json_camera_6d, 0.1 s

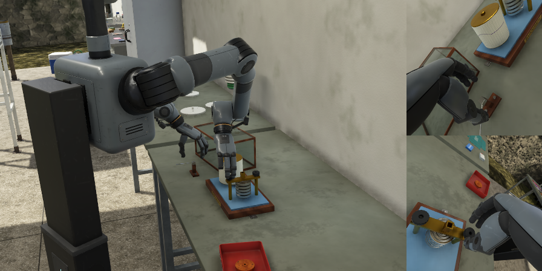R 95 128 1694, 5 94 33, 2 33 -94, 30, tips 17 23 124, 26 70 125, 6 70 125, -13 40 66. L -43 78 2002, 6 94 34, -98 0 18, 64, tips 17 -6 124, 27 -87 125, 6 -87 124, -16 -87 121. Base. Camera 837, -6 -94 -34
{"right": {"position": [0.095, 0.128, 1.694], "rotation": [0.999, -0.054, -0.003, 0.015, 0.331, -0.943], "gripper": 0.030, "thumb": [0.017, 0.023, 0.124], "index": [0.026, 0.070, 0.125], "middle": [0.006, 0.070, 0.125], "ring": [-0.013, 0.040, 0.066]}, "left": {"position": [-0.043, 0.078, 2.002], "rotation": [-0.168, 0.341, -0.925, -0.984, -0.003, 0.177], "gripper": 0.064, "thumb": [0.017, -0.006, 0.124], "index": [0.027, -0.087, 0.125], "middle": [0.006, -0.087, 0.124], "ring": [-0.016, -0.087, 0.121]}, "base": [0.000, 0.000, 0.000]}

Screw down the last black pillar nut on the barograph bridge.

{"right": {"position": [0.093, 0.128, 1.696], "rotation": [0.882, -0.207, 0.423, 0.467, 0.272, -0.841], "gripper": 0.030, "thumb": [0.017, 0.024, 0.124], "index": [0.025, 0.071, 0.125], "middle": [0.006, 0.070, 0.125], "ring": [-0.013, 0.041, 0.066]}, "left": {"position": [-0.043, 0.079, 2.002], "rotation": [-0.168, 0.341, -0.925, -0.984, -0.003, 0.177], "gripper": 0.064, "thumb": [0.016, -0.007, 0.124], "index": [0.027, -0.087, 0.125], "middle": [0.006, -0.087, 0.124], "ring": [-0.016, -0.088, 0.121]}, "base": [0.000, 0.000, 0.000]}
